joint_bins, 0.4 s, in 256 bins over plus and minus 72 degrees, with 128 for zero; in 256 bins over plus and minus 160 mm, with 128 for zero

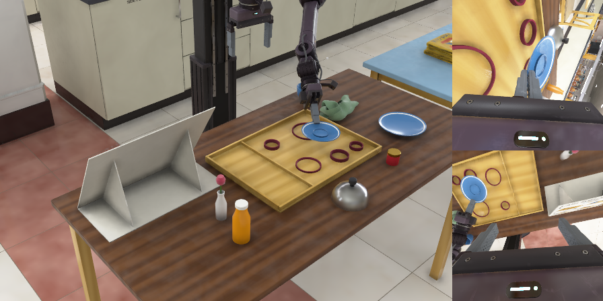R joints 130 41 -128 107 -72 25 150, 475 -218 439, 0 0 -100, 0 -100 0, 110. L joints -6 28 -45 88 10 -13 114, 460 77 90, 74 -37 -56, 50 -25 83, 2. Torso joints 926. Base. Camera 1682 -1038 1062, -71 43 -56, 53 85 -1

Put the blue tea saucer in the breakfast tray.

128 128 128 128 128 128 128 255 147 106 121 95 124 136 124 0 127 128 128 128
